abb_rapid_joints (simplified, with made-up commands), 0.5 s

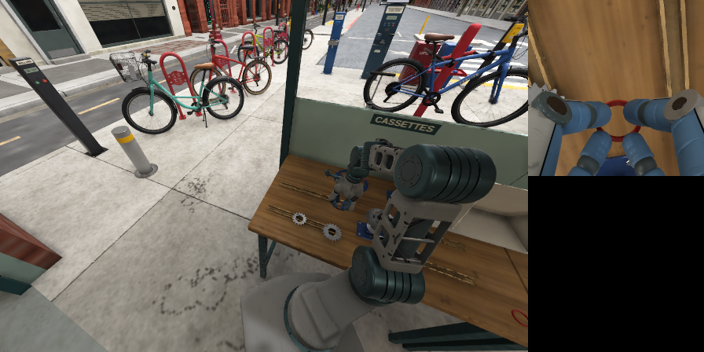R joints 79 -59 11 119 0 50 72, 397 -276 88, 0 0 -100, -4 -100 0, 22, tips 0 -19 157, 22 0 157, 0 22 158, -19 0 157. Torso joints 595. Base. Head -12 45. Camera 19 145 719, 69 -15 -71, -21 -98 0
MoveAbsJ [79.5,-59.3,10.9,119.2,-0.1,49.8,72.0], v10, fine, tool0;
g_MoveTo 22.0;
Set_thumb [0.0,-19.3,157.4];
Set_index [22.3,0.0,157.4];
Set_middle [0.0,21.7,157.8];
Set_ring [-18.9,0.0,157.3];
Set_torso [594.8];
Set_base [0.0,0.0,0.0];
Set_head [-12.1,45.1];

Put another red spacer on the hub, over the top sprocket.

MoveAbsJ [86.7,-54.2,1.5,115.3,-0.1,63.4,59.7], v300, fine, tool0;
g_MoveTo 7.0;
Set_thumb [0.0,-9.4,152.9];
Set_index [9.8,0.0,151.9];
Set_middle [0.0,8.0,151.8];
Set_ring [-6.6,0.0,151.1];
